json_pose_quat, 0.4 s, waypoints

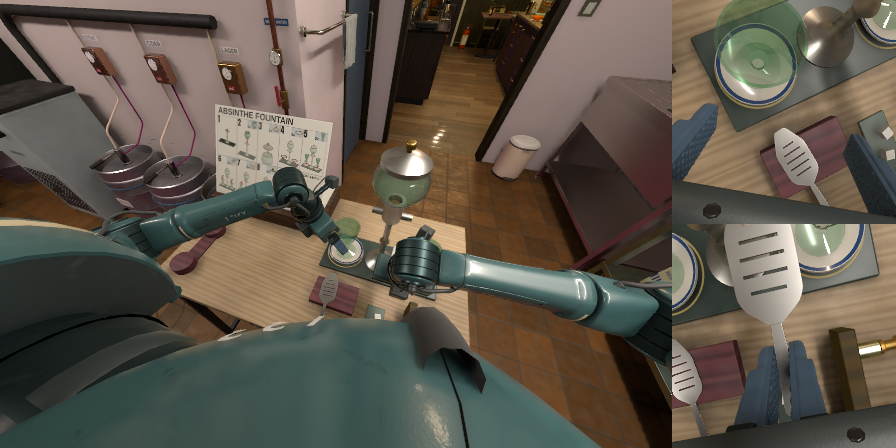R 381 -19 159, 35 1 -94, 1 -100 -1, 10. L 440 165 174, 26 -29 -92, -58 -81 8, 98. Base. Head 20 49. Camera 103 27 642, 62 23 -75, 35 -94 0
{"right": {"position": [0.381, -0.019, 0.159], "rotation": [0.006, -0.984, -0.004, -0.176], "gripper": 0.010}, "left": {"position": [0.440, 0.165, 0.174], "rotation": [0.100, 0.935, -0.294, 0.172], "gripper": 0.098}, "base": [0.000, 0.000, 0.000], "head": [0.356, 0.850]}

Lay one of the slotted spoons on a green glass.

{"right": {"position": [0.432, -0.070, 0.169], "rotation": [0.004, -0.985, -0.023, -0.173], "gripper": 0.008}, "left": {"position": [0.390, 0.157, 0.154], "rotation": [0.061, 0.977, -0.159, 0.130], "gripper": 0.049}}
